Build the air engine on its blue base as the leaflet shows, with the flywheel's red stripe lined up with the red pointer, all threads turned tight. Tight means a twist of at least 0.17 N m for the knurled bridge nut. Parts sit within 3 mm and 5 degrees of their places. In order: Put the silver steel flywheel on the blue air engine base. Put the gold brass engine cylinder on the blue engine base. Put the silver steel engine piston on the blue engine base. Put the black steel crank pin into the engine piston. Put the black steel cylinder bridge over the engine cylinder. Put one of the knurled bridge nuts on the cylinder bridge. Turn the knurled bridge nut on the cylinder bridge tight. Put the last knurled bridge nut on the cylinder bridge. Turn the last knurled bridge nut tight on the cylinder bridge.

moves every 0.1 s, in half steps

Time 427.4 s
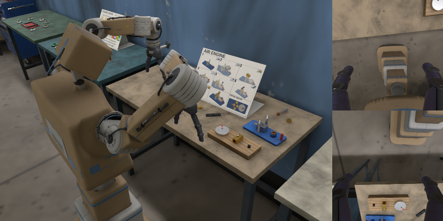C534 R509674472500600500440500580126t500426646i500574647e504595417 L478654556500600500560500420126t500575646i500426647e419593547

R496498500 L496498500
L484498508
L464498521
R496496502 L439498539e446468565
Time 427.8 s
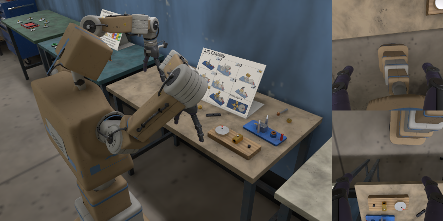C534 R509674472500600500440500580126t500426646i500574647e504595417 L473654559500600500560500420126t500575646i500426647e416591550

L414498557e424466584
L400498564
L394498567
L395498568
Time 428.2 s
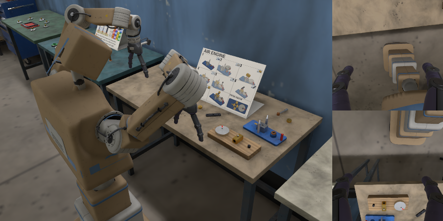C534 R509674472500600500440500580126t500426646i500574647e504595417 L453654573501600500560500420126t500575646i500426647e397585569

L393498569
L393498569
L395498568
L393498569
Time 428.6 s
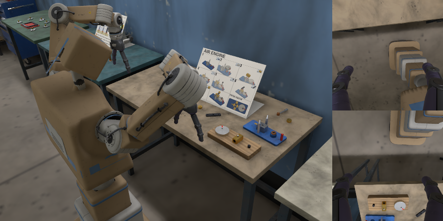C534 R509674472500600500440500580126t500426646i500574647e504595417 L430654588501600500560499420126t500575646i500426647e376585580

L399498567
L413498555
L437498540
L465498525
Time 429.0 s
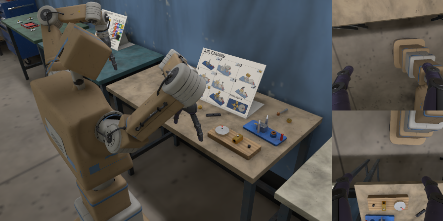C534 R509674472500600500440500580126t500426646i500574647e504595417 L414655599501600499560499420126t500575646i500426647e361588584

L486498509
hold
hold
hold
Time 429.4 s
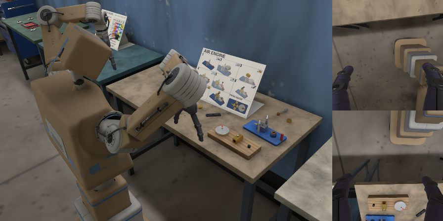C534 R509674472500600500440500580126t500426646i500574647e504595417 L413655599500600500560500420126t500575646i500426647e360588584

hold
hold
B504498502
B511495505
B518492509
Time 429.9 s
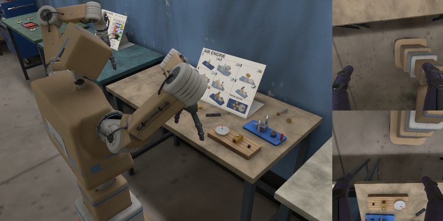C534 R511674473500600500439500580126t500426646i500574647e507595418 L414655600500600500561500420126t500575646i500426647e362588584

B525489512
B531486515
B536484517
B540482519
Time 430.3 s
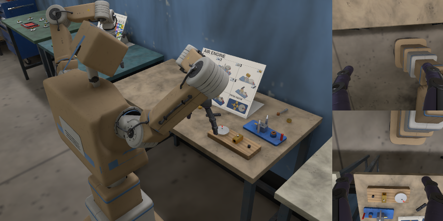C534 R525674481500600500436500577126t500426646i500574647e523595426 L423655603500600500564500423126t500575646i500426647e372588585

B543481521
B546480522
B545480521
B544480521
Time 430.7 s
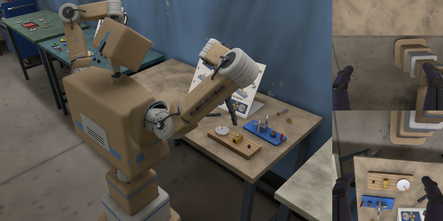C534 R546674494500600500431500573126t500426646i500574647e547595439 L436655609500600500569500427126t500575646i500426647e385588587

L497496497 B542481520
B538483518
B535485517
B528488514
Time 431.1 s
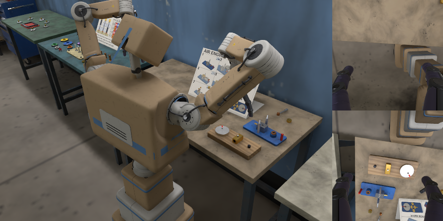C534 R563674506500600500427500569126t500426646i500574647e567595451 L447655615500600500573500431126t500575646i500426647e397588590

B522490511
B515493507
B508496503
hold
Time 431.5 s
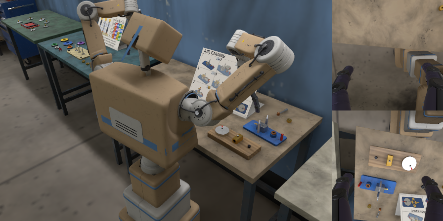C534 R570674511500600500426500567126t500426646i500574647e575595456 L451654617500600500574500433126t500575646i500426647e402588591

hold
hold
hold
hold
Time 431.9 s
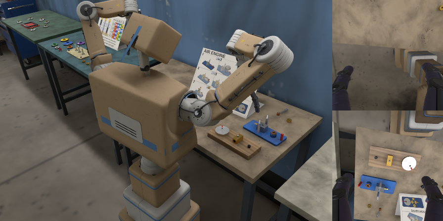C534 R569674511500600500426500567126t500426646i500574647e576595456 L451655617500600500574500433126t500575646i500426647e403588592

hold
hold
R497500499500498500500t500501500i500499500
R491516509500486500500t500512500i500488500
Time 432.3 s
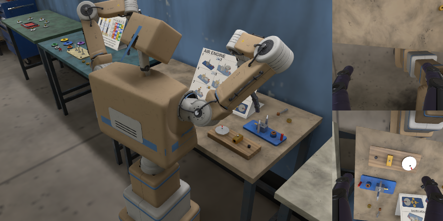C534 R569674511500600500425500567126t500426646i500573647e576595456 L451655617500600500574500433126t500575646i500426647e403588592

R483536521500470500500
R475560536500450500500t500510499i500490499
R467580548502432499500t500507499i500490499
R463590554502424499500t500506500i500489500
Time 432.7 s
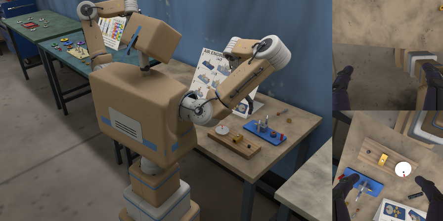C534 R565687519500600499407500536102t500440646i500559647e578599468 L451655617500600500574500433126t500575646i500426647e403588592

R462592555503422501500t500506500i500495500e500534595
R461592553503424501500t500506500i500495500
R464588550503428501500t500507500i500496500
R475570536504446500500t500504501i500485500
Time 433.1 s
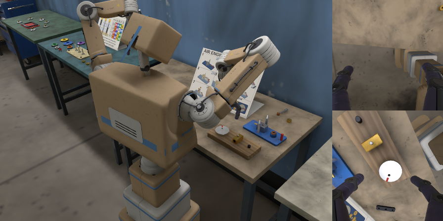C534 R557707531500600499402500481086t500448646i500551647e577607489 L451655618500600500574500433126t500575646i500426647e403588591

R484552523504466498500t500500501i500498500
R493526508502484499500t500499500i500499500
Rt500501499i500505500
hold
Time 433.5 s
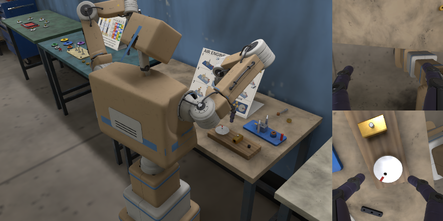C534 R554715534500600499406500465081t500449646i500547647e576612495 L451655618500600500574500433126t500575646i500426647e402588591

hold
hold
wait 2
R500496496
hold
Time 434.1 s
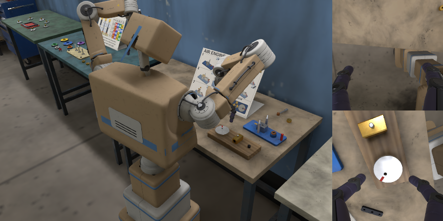C534 R554714534500600500406500465082t500450646i500548647e577612495 L451655618500600500574500433126t500575646i500426647e402588592

hold
hold
R500518496
R499540494
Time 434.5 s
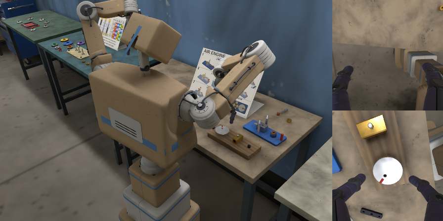C534 R555717533500600500406500466082t500450646i500548647e577613495 L451655617500600500574500433126t500575646i500426647e402588592

R500546496
R500542496e504530518
R500524496e501514511
R498506496
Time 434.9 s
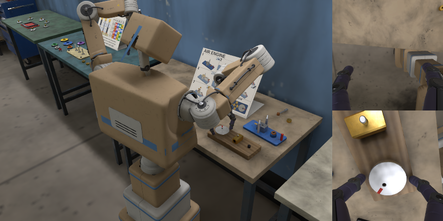C534 R555725533500600499406500465082t500450646i500548647e578619499 L451655618500600500574500433126t500575646i500426647e402588592

hold
hold
Rt500506500i500495500
hold
Ri500495500
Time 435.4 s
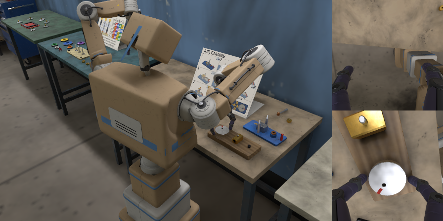C534 R554725533500600500406500465074t500455646i500545647e578619499 L451655618500600500574500433126t500575646i500426647e402588592

Rt500502500i500495500
Rt500502500i500495500
Rt500504500i500495500
Rt500505500i500499500
Rt500503500i500495499
Rt500512499i500481497
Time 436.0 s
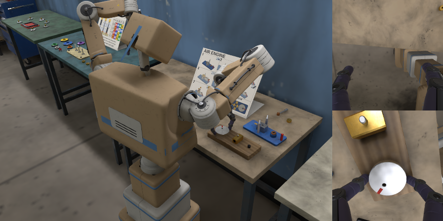C534 R554725533500600500406500465065t500459646i500540646e578619499 L451655618500600500574500433126t500575646i500426647e402588592

R499498498t500520497i500469493
Rt500523495i500465491
Rt500525495i500465491
hold
Ri500464490
Rt500524495
R499494498
R499480498
R503460497502504499500
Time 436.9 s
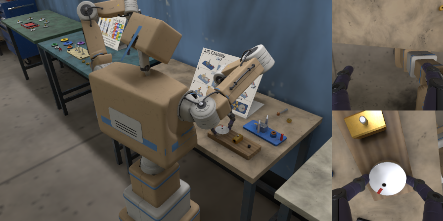C534 R554724533500600500406500465063t500460646i500539646e578618498 L451655618500600500574500433126t500575646i500426647e402588592

R519446493502522499500
R541440492501546502500
R565444488501570502500
R577456486500586500500
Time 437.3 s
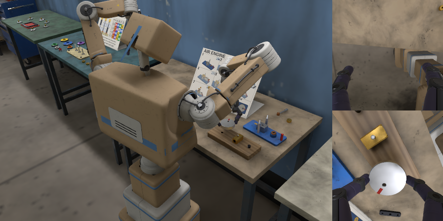C534 R563713532500600501400500497063t500460646i500539646e581612488 L451655617500600500574500433126t500575646i500426647e402588592

R584462486498592501500e527510454
R584462486498594501500e525512458
R583462484500594500500e515504465
R585462485500594500500e509500472
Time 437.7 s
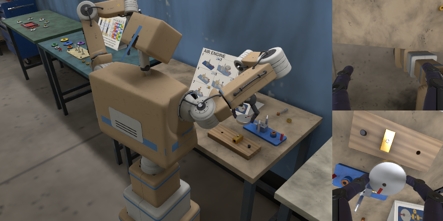C534 R581705529499600500422499562063t500460646i500539646e586614478 L451655617500600500574500433126t500575646i500426647e402588592

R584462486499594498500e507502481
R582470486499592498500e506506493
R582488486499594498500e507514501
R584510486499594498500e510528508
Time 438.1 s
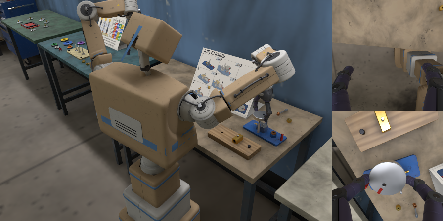C534 R600700526499600500482499598063t500460646i500539646e588616475 L451655617500600500574500433126t500575646i500426647e402588592

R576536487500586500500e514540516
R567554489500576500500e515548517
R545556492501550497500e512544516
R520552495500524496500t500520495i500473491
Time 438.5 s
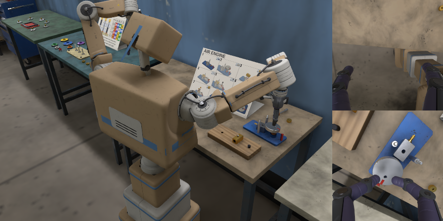C534 R614711524498600501536500593012t500481642i500510639e591624478 L451655617500600500574500433126t500575646i500426647e402588592

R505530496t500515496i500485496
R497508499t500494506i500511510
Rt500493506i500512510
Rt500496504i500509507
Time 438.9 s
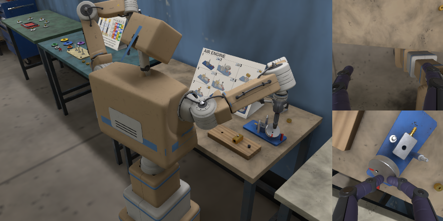C534 R615715524500600501540499592009t500483645i500509644e591627478 L451655617500600500574500433126t500575646i500426647e402588592

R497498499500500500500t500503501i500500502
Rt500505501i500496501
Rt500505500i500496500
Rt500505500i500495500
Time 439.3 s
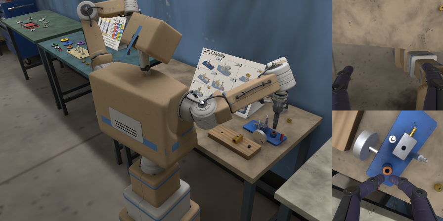C534 R615715524500600501540500592005t500487646i500509647e591627478 L451655617500600500574500433126t500575646i500426647e402588592

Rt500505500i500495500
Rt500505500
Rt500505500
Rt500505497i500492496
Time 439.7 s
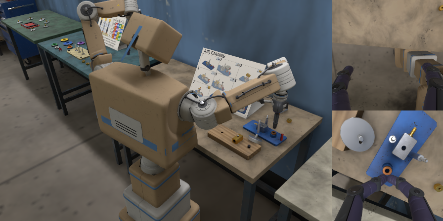C534 R615715524500600501540500592000t500492647i500506648e591627478 L451655617500600500574500433126t500575646i500426647e402588592

R491492495497490495500t500496499i500500498
R481486491497476488500t500477501i500522501
R467482486495460480500t500465501i500540501
R454482482495444474500t500465500i500540500
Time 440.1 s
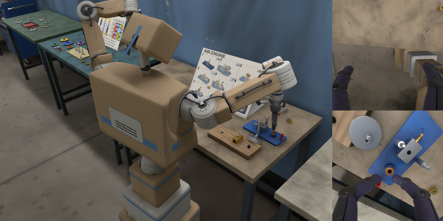C534 R612713523508600499523499597035t500472648i500523648e591624475 L451655617500600500574500433126t500575646i500426647e402588592

R445484481496436469500
R441490481500432467500t500491499e495474474
R442494479503432468500
R441496477507432468500
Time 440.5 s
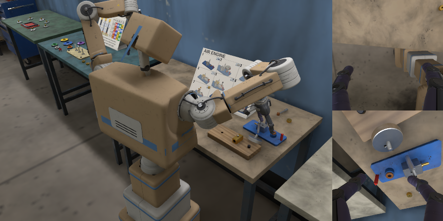C534 R602710519533594509474499597076t500451646i500543647e590618468 L451655617500600500574500433126t500575646i500426647e402588592

R432508476510432473500i500506500
R431516479511436477500i500512500
R442530479509456485500i500514500e513526485
R466538485503482497500i500509499e498500521
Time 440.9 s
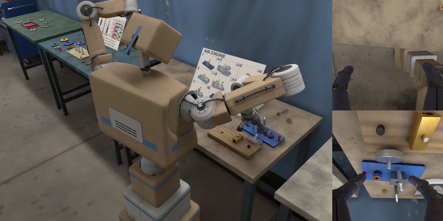C534 R589714515540586533437500577082t500451646i500550647e592622463 L451654617500600500574500433126t500575646i500426647e402588592

R488528492500496500500i500501500e492484526
Ri500497500
R498500496
hold
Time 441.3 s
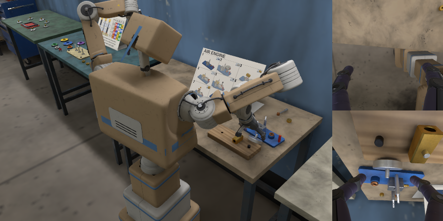C534 R588718514540586533435500576083t500451646i500550647e591620466 L451655617500600500574500433126t500575646i500426647e403588592

hold
hold
R501508502
R502518504500502500500e511524504
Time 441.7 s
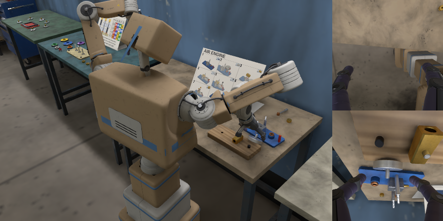C534 R588719514539586533435500576082t500451646i500549647e592621466 L451655617500600500574500433126t500575646i500426647e403588592

R504522505e511534506
R504522505500502500500e511534504
R504522505e510532498
R503524503e510532493
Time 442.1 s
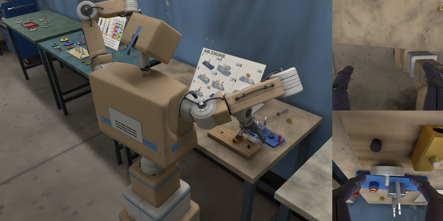C534 R590724516540586533436500577082t500451646i500549647e594628467 L451655617500600500574500433126t500575646i500426647e402588592

R503524503e509532491
R503520503e508534494
R501510502
R497502499
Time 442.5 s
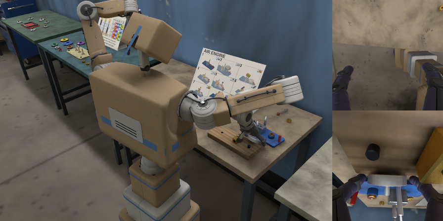C534 R591729516540586533436500577082t500451646i500549647e595634466 L451655617500600500574500433126t500575646i500426647e402588592

R497498499
hold
Rt500503500i500495500
hold
Rt500503500i500495500
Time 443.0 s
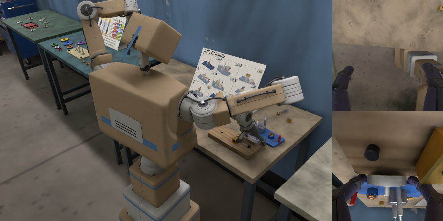C534 R590729517540586533436500577077t500453646i500546647e595634466 L451655617500600500574500433126t500575646i500426647e402588592

Rt500502500i500495500
Rt500502500i500495500
Rt500502500i500495500
Rt500503500i500495500
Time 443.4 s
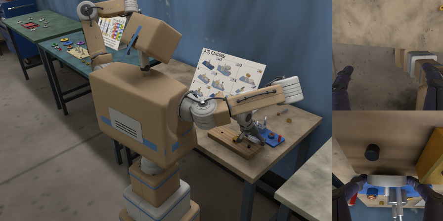C534 R590729517540586533436500577068t500456646i500541647e595634466 L451655617500600500574500433126t500575646i500426647e402588592

Rt500504500i500495500
Rt500505500i500501500
Rt500502500i500496500
Rt500505500i500490499
Rt500506499i500488498
Rt500507499i500488498
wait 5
R497496497
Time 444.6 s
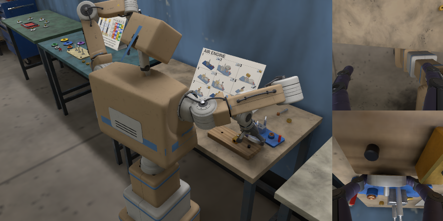C534 R590729517540586533436500577065t500458646i500539647e595634466 L451655617500600500574500433126t500575646i500426647e402588592

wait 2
Rt500510499i500486498
Rt500517498i500475495
Rt500524496i500466491
Rt500524495i500466490
Rt500525495i500465490
hold
R497494497t500524495
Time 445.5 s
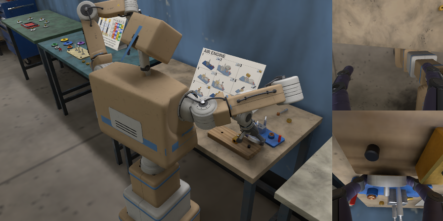C534 R590729516540586533436500577063t500459646i500538646e595634466 L451655617500600500574500433126t500575646i500426647e402588592

R495484498
R496470500e498488492
R499450503e497482488
R497434503497496499500
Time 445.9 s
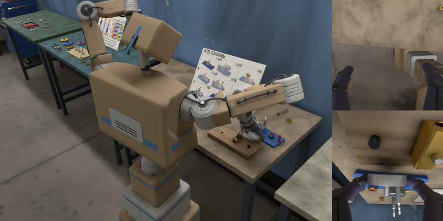C534 R590722517539586533436500577063t500459646i500538646e595632465 L451655617500600500574500433126t500575646i500426647e402588592

R492426512493486494500
R488428521486470489500
R482440533476450480500
R480452542470432472500e471450551
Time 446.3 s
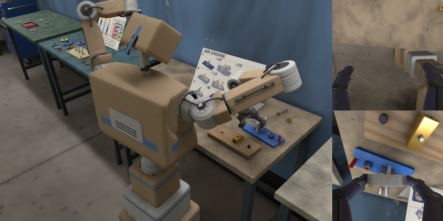C534 R587709522539586533418517554063t500459646i500538646e592621467 L451655617500600500574500433126t500575646i500426647e402588592

R476470548463418468500e470462560
R472486553457408465500e474480567
R470494558458404462500e475492569
R469496561462400460500e476496562
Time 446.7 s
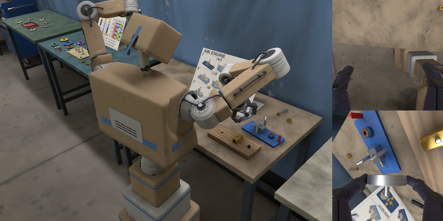C534 R582707535540586533414547482063t500459646i500538646e585615481 L451655617500600500574500433126t500575646i500426647e403588592

R469494561465402459500e475498556
R468494559466402456500e478504552
R468496559469400453500
R470496558471400452500
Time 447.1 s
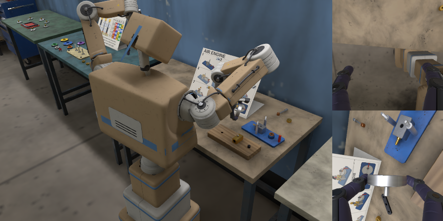C534 R575707549540581542470555422063t500459646i500539646e580616493 L451655618500600500574500433126t500575646i500426647e402588592

R473496550473404446500
R475496547476406443500
R479502541475408441500
R480510533476410438500e492518521
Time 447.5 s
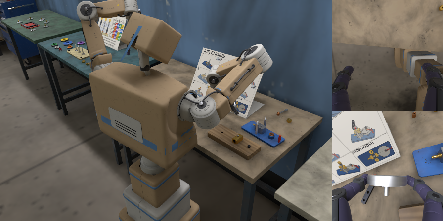C534 R570708559539574554549533419063t500459646i500538646e577618500 L451655618500600500574500433126t500575646i500426647e402588592

R485518525481420440500e496524520
R489526514486432445500e505534515
R495530504493448457500e521548502
R497536499502464471500e538566482
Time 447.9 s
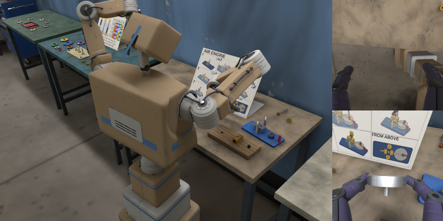C534 R568714563537565566586502450063t500459646i500538646e577626504 L451655618500600500574500433126t500575646i500426647e402588592

R499536494509480485500e550578466
R498536492510492493500e545580459
R499532494508498498500e531558466
R499526494506498499500e523536469
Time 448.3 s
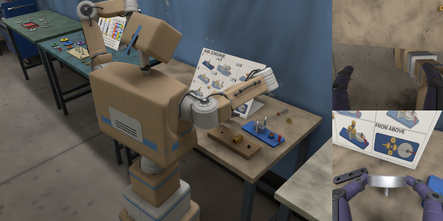C534 R568723563536560572590499456063t500459646i500538646e585641498 L451655617500600500574500433126t500575646i500426647e402588592

R497516495e515522475
R498506496e511512486
R498500496e506502493
hold
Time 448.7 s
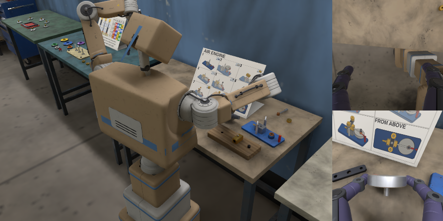C534 R568725563536559572590499456063t500459646i500538646e587645495 L451655617500600500574500433126t500575646i500426647e402588591

hold
R497496497501500502500
hold
hold
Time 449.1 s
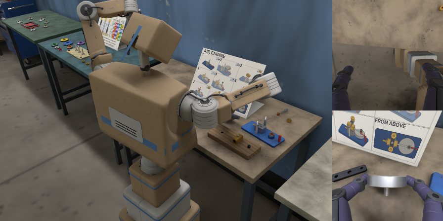C534 R568725563535559573590500456063t500459646i500538646e587645495 L451655617500600500574500433126t500575646i500426647e402588591

Rt500522496i500467492
R499498498t500519497i500472494
R499502498t500517498i500475495e506510493
R498504496t500515498i500477495e507514490
R498502496t500514498i500478496e505512491
